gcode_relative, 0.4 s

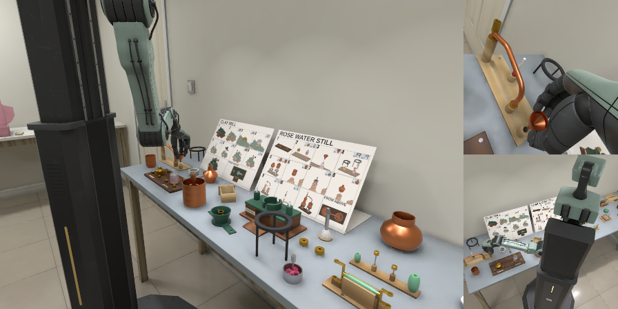R 10 610 88, 1 0 -100, 25 97 0, 33, tips 19 30 148, 31 82 150, 8 82 150, -13 50 69. Base. Camera 428 -776 486, -9 96 -27, 100 9 -1

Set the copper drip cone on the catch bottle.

G91 G1 X2.4 Y-11.6 Z7.8 A0.0 B0.0 C0.0 S18.0
M100 (ring) 0.0 0.9 -1.5
